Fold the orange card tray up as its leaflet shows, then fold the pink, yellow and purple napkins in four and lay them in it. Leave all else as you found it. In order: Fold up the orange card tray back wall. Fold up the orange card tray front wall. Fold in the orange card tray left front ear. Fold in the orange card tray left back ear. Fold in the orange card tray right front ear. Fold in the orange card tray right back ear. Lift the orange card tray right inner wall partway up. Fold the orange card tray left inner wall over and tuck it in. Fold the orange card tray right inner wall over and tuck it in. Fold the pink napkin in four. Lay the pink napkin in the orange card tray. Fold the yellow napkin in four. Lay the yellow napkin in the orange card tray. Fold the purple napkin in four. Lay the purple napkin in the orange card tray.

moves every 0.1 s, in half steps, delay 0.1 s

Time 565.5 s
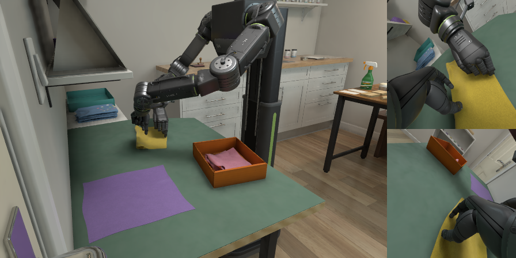C522 R471607500500600499528499404018t512518604i512561605m505536562r492534556l482532550e484550591 L452596484499600501541501409019t513484604i513440605m505463562r492466555l482467550e531533453

R532502511 L496510547500522500500t500493499i500506499m500500499r500500499l500500499
R532502509 L497510543500520498500t500500501i500499500m500499500r500501500l500501500
R528502509t504500500 L496508539500516500500t500502500m499500500l500500501
R523502506 L497506531498512500500m500500501r500500501l500500501
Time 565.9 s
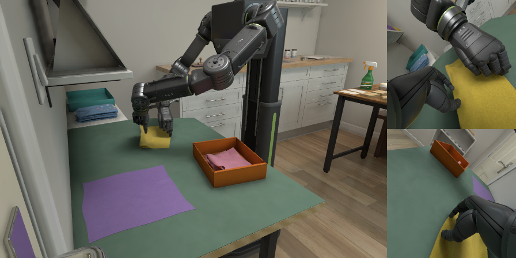C522 R476607502500600499528499404019t512517605i513561605m505536562r492534556l482532550e486551594 L451598491500600501529501404014t513480604i513442605m505463562r492467555l482467550e526533458

R515502506 L499502518498508500500
L501500508
hold
Rt503500500
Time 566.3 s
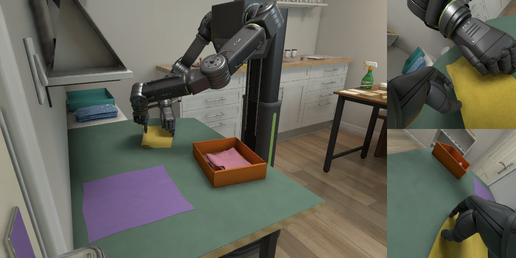C522 R478607502500600499528499404019t513518605i513561605m505536562r492534556l482532550e486552595 L451599494500600500524500403019t512483604i513439605m505463562r492466556l482467550e524533462

hold
Rt503500499
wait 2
Ri500499500
Rt500499501
R502502502500502502500 L503502506502504500500
R500502502500506502500t499499501 L502506510502508500500
R500502500500510500500 L503512518502514502500
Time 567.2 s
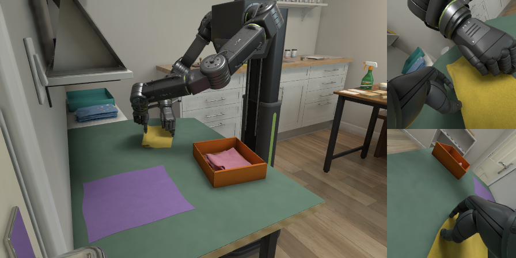C522 R478607502500600499528499404018t515518604i513561605m505536562r492534556l482532550e487552595 L451599494500600500524500403019t512483604i513439605m505463562r492466556l482467550e524533462

R498502500500514500500t498499500 L501518520502518502500
R498502500500516500500 L502522522502518502500
R498502500502516502500t498499500 L503524520502516500500
R498502500502514502500 L505522515502510500500
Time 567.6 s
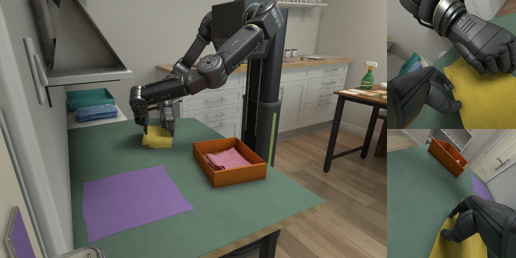C522 R478607502500600500521500402018t514518604i513561605m505536562r492534556l482532550e488553596 L451602497499600502515502401019t512483604i513439605m505463563r492466556l482467550e521534467

R498502500504510501500t498499500 L504520510
R498502500 L503512504500502500500
hold
Rt501500500
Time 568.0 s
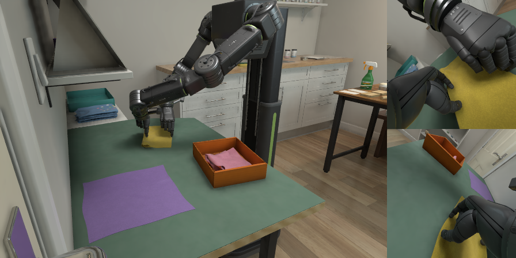C522 R478607502500600501514501401018t512517604i513560605m505536562r492534556l482532550e489553596 L451606499500600503510503401019t512483604i513439605m505463563r492466556l482467550e519534471

Ri499501500
hold
L502500500
L502504500
R500504502 L502510502
Ri499502500 L502510502
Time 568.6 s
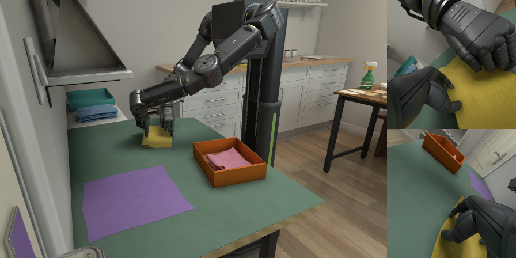C522 R478607502500600501514501401019t513517604i513560605m505536562r492534556l482532550e489553596 L451606499500600503510503401019t512483604i513439605m505463562r492466556l482467550e518534472

L502508502
R498504500 L502508502
R498504500 Lt500499500
Rt500501500i500502501 L504506499
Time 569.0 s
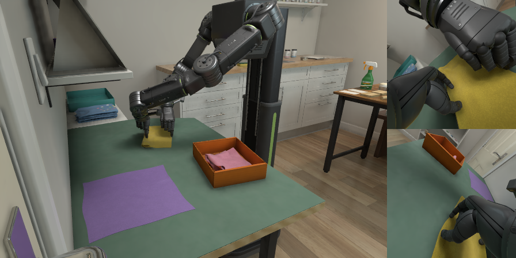C522 R478607502500600501514501401019t513517604i512561605m505536562r492534556l482532550e489553596 L451607499500600503510503401019t513483604i513439605m505463563r492466556l482467550e518534473

L504504499
Lt500496500i500503500r500500499l500500499
Lt501492499i501507499m500500498r500500498l500500498
Lt501488498i501512497m500500497r500500497l501500498
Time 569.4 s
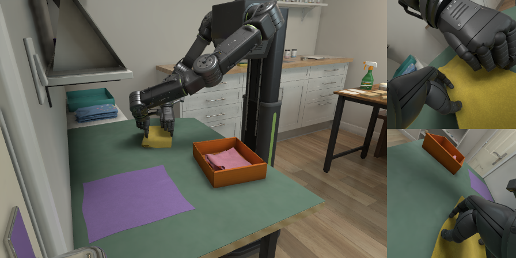C522 R478607502500600501514501401018t513518604i513560605m505536562r492534556l482532550e489553596 L451607499500600502510502401019t513483604i513440605m505463562r492466556l482467550e518534473

Lt501489498i501508498l501500498
Ri499503501 Lt500494500i500502500m500500497r500500498l501500498
Lt500499500m500500497r500500498l500500498
Lt500501501i499497501r500500498l500500498
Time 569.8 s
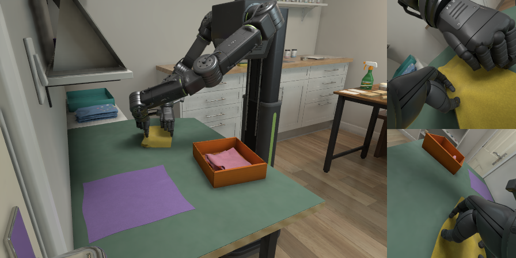C522 R478607502500600501514501401018t513518604i513560605m505536562r492534556l482532550e489553596 L451607499500600502510502401006t513475603i514449603m505463559r492466553l483467548e518534473

Ri499504500 L502502502
R498502502 L502498502t500502501i499496501m500500501r500499500l500500501
R498498500 L502494500t500506501i500493501m500501503r500500503l500500502
R500494500 L504490499t499508501i499491501m500500504l500500503
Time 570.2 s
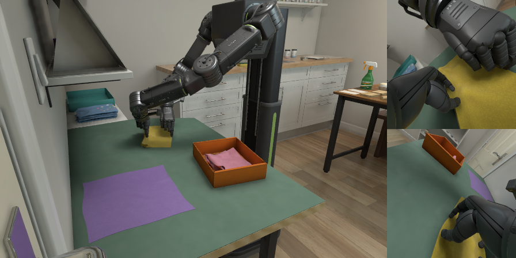C522 R478607502500600501514501401018t513518604i513561605m505536562r492534556l482532550e489553596 L451607499500600503510503401009t513476604i513446604m505463557r492466551l482467546e518534473

R500492500500502502500 L504486499m500500504r500500504
R500492500500506500500 Lr500500502
R500494502498510500500i500498500 L502492502t500502500i500499500l500500501
R498496500498512500500
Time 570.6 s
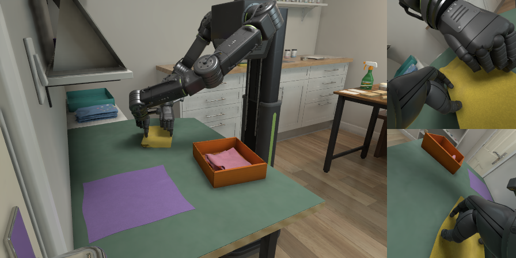C522 R477606502500600502513502401019t513518604i512564606m505536562r492534556l482532550e489553596 L451606499500600503510503401020t512484605i512438605m506464562r492466555l482467549e519534471

R498498500498512500500 L500498502498498500500
R498498498498512500500 L502498502
R498500500500512500500 L502498502
R498502500500510500500 L502500502
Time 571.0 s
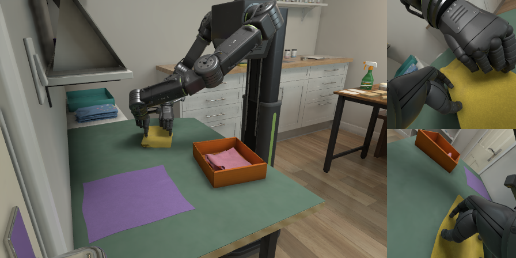C522 R477606502500600501506501400018t513518604i512562606m505536562r492534556l482532550e490554597 L451605499500600502511502401021t512484605i513437605m506464562r492466555l482467550e519534471

R500506502 L502502502
R502508502 L502504502
R502508502 L502506502
hold
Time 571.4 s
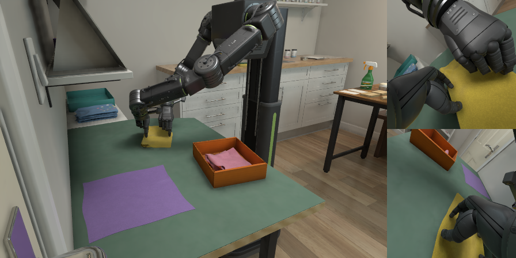C522 R477606502500600501502501400018t513518604i512562606m505536562r492534556l482532550e491555597 L451606499500600502511502401021t512484605i513437605m506464562r492466555l482467550e519534471

Ri501499500
hold
hold
R502504502 L504502499
R502508502 L504506499
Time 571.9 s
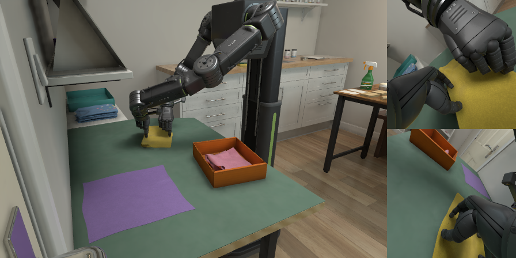C522 R476607502500600500502500400018t513518604i513562606m505536562r492534556l482532550e491555597 L451606500500600502511502401021t512484605i513437605m506464562r492466555l482467550e518534472

Ri500499499 L504510501
R502506502 L502510502
Ri500498500
Rt500499500 L502506500t501499500
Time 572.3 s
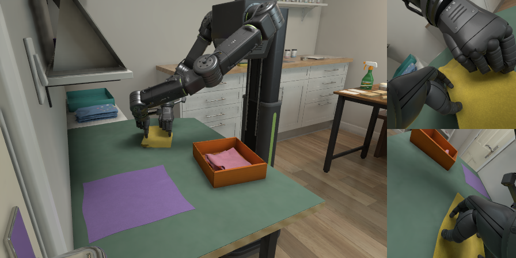C522 R477607502500600500502500400018t512518604i513561605m505536562r492534556l482532550e491555597 L451607500500600502511502401022t512485604i513437605m506464562r492466555l482467550e518534473

R500504500 L504504499
hold
L504502499
Lt500498500
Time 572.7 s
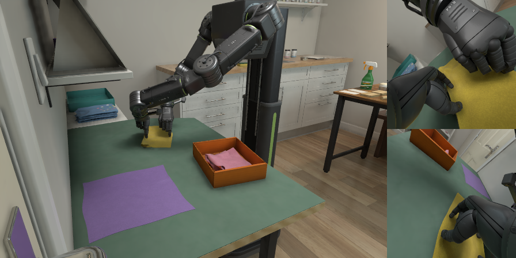C522 R477607502500600500502500400018t512517604i513560605m505536562r492534556l482532550e491555597 L451607500500600501511501401022t512485604i513437605m506464562r492466555l482467550e518534473

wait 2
R500500502 L504502499500500500500
R500496502t501500501i501500501 Lt501499501
R500492502
R502490500 L502502502500500500500
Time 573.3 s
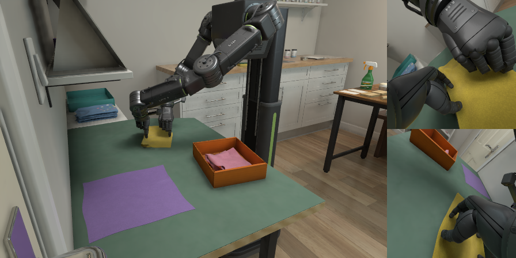C522 R476607502500600500502500400019t513517605i513561606m505536562r492534556l482532550e491555597 L451607499500600501511501401021t513484605i513437605m506464562r492466555l482467550e518534473

R504490501502492500500t500501500i499500500 L504504501498500500500
R506494501502484500500i499500499
R504500501502484500500 L504504501498500498500t500499500
R502504502
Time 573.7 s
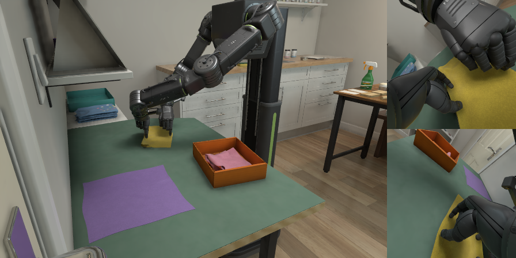C522 R477605502500600501507501400018t513518605i513560606m505536562r492534556l482532550e490554596 L451607499500600500511500401021t513484605i513437605m506464562r492466555l482467550e518534473

hold
Lt500499499
hold
hold
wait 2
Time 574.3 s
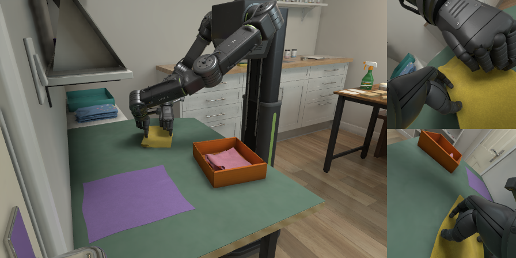C522 R477606502500600502510502400018t513518605i513561605m505536562r492534556l482532550e489554596 L451607500500600500511500401020t513484604i512438605m506464562r492466555l482467550e518534473

R502500500 Li500499500
R502502500 Lt501500500
R502506500
R500508500
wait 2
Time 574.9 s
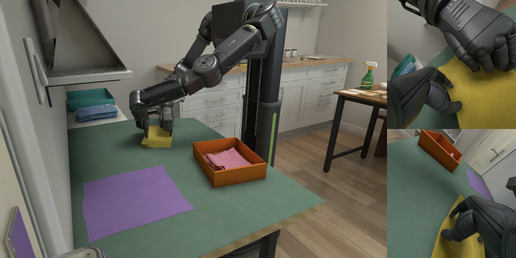C522 R477607502500600502510502400018t513518605i513560605m505536562r492534556l482532550e489554596 L451607500500600500511500401021t513484604i512437605m506464562r492466555l482467550e518534473

Ri500501500 Lt500500501i501499501
L504504499
R500504502t499500499
Lt500501500
Ri499501501
hold
Ri499502501 L504504501
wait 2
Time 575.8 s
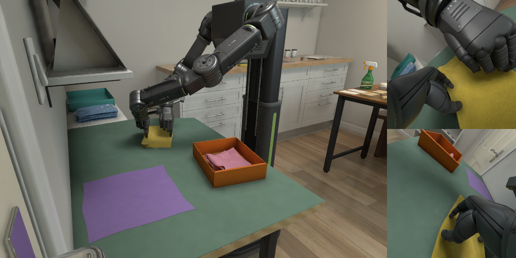C522 R477607502500600501510501400018t512518604i513560605m505536562r492534556l482532550e489554596 L451607500500600500511500401021t513484605i513438606m506464562r492466555l482467550e518534473

L504504499i500498500
hold
hold
hold
Ri499503500
hold
Lt500501500i500498500
Ri500503500
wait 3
Ri499503501 Lt500498500i500501500
Lt500495500i500504500
R502504500500500500500
Lt500495500i500504500
Lt500495500i500505500
L502506500t500495500
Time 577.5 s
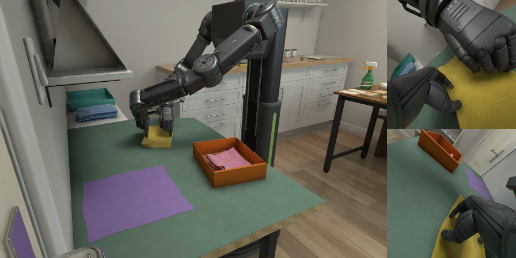C522 R477607502500600501510501400018t512518604i512560605m505536562r492534556l482532550e489554596 L451607500500600500511500401018t512482605i512439605m506464562r492466555l482467550e518534473

Ri500504501 Lt500494500i500506500
R500506502 L504504499t500494500i500507500
Lt500493500i501507500
Lt500493499i501508499
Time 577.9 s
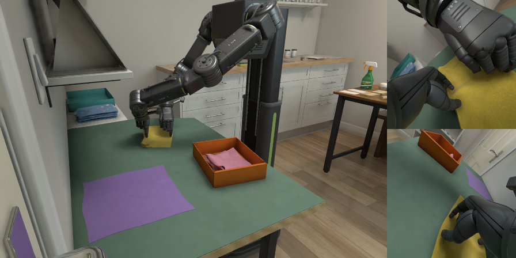C522 R477607502500600500510500400018t512518604i513560606m505536562r492534556l482532550e489554596 L451607500500600500511500401013t512479605i512442606m506464562r492466555l482467550e518534473

R500504500 Lt500492499i501509499
Ri499504500 Lt500492499
Li501506500
L502504500t501494500i501506500
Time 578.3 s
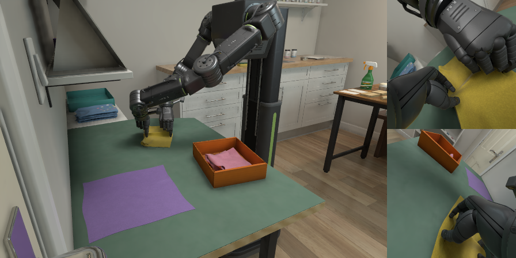C522 R477607502500600500510500400018t512518604i513561605m505536562r492534556l482532550e489554596 L451607500500600500511500401004t512473605i513449606m506464562r492466555l482467550e518534473

Lt501494500i501506500
Lt501494499i501507499
Ri499505500 L504504497t500493499i501508498
Lt500492499i500504499
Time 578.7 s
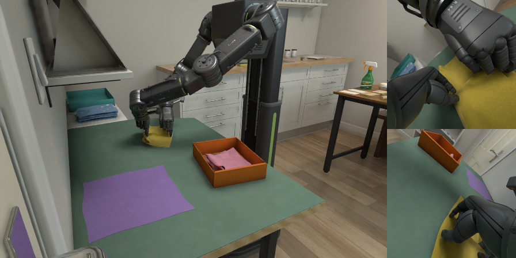C522 R477607502500600500510500400018t512518604i513561605m505536562r492534556l482532550e489554596 L451607500500600500511500401000t513469605i513452606m506464562r492466555l482467550e518534473

hold
R502504500
Ri500504501 Lt501493498i501508498
Rt501500501 Lt502489496i502513496m500500498r500500498l500500498
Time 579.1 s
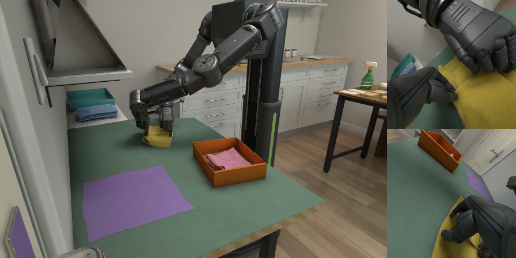C522 R477607502500600501510501400019t512518604i512561605m505536562r492534556l482532550e489554596 L451607500500600500511500401000t512466605i513453606m506464562r492466555l482467550e518534473

Lt502486495i503515495m500500497l501500498
Lr500500497
Li502514495m500500497l501499498
Lt501485495m500500497r500500498l500500498
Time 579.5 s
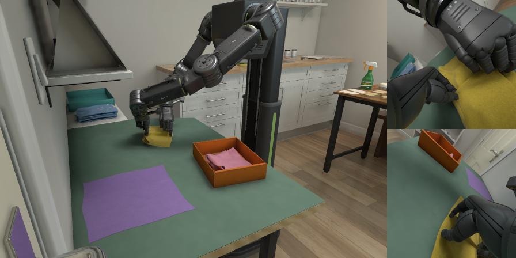C522 R477607502500600501510501400018t512518605i513562605m505536562r492534556l482532550e489554596 L451607500500600500511499401000t513466605i516455606m506464559r492467553l483467548e518534473

Ri500503501 L504504499r500500498l500500498
Lm500500497r500500498l500500498
Lr500500498
Lm500500498r500500498l500500498
Lm500500498r500500498l500499498
R500504502 Lm500499498r499499498
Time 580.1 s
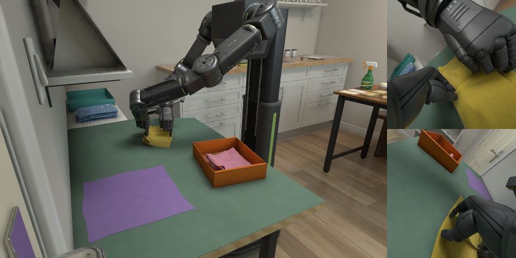C522 R477607502500600501510500400018t513518605i513561606m505536562r492534556l482532550e489554596 L451607500501600499511499401000t511466605i514455606m506463555r492467549l482467544e518534473

Rt501500499
Ll500499499
R502504500i499503500 Lr500499499
Rt499500500
Lr500499499
Lr500499500
Ri500503500
Lr500499500
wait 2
R500504500i500502500
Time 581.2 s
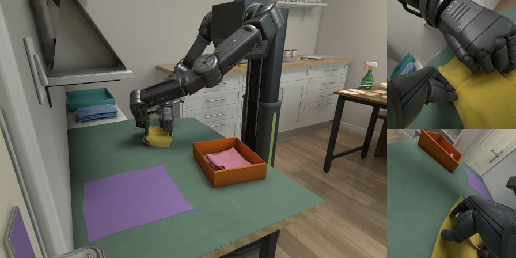C522 R477607502500600501510501400018t513518604i513561605m505536562r492534556l482532550e489554596 L451607500501600499511499401000t511466605i514455606m506462553r492464547l482465542e518534473

hold
hold
hold
hold
hold
L502502500
hold
Ri500502501 L502504500
R502504502
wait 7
L504502499
hold
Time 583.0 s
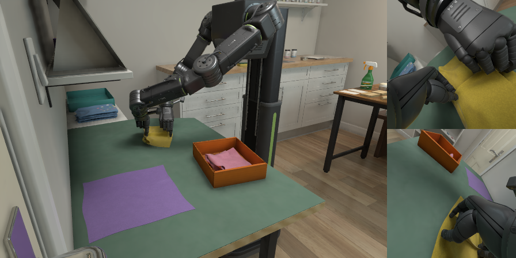C522 R477607502500600500510500400018t512518604i513561605m505536562r492534556l482532550e489554596 L451607500501600499511499401000t511466605i514455606m506462553r492464547l482465542e518534473

hold
hold
hold
Ri500501500
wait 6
Ri500501501
hold
hold
hold
hold
R500504502
R500504502500500500500
hold
